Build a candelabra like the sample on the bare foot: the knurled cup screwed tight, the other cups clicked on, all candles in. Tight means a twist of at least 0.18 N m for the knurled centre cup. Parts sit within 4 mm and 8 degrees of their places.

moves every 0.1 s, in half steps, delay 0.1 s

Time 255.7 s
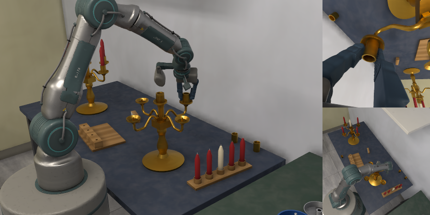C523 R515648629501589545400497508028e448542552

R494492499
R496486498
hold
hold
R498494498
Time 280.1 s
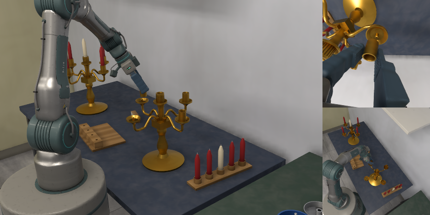C523 R476639634548588506482503598028e418534552

hold
hold
R501498496
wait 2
R501496496
hold
R498498498
R489502502
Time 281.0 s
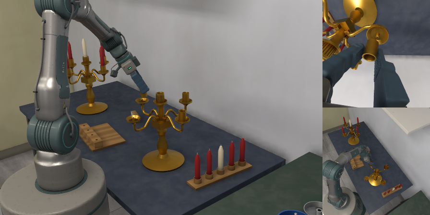C523 R476639634548588506482503598028e418534552

R483506505
R485510503
R492510500
R498506498
hold
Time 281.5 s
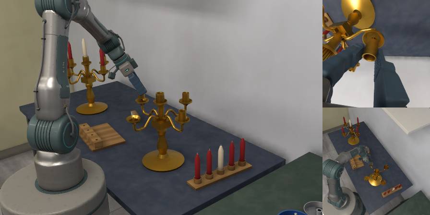C523 R473642635548588506482503598028e418534554

hold
hold
R498500498
R498504498
R498508498
R501508496
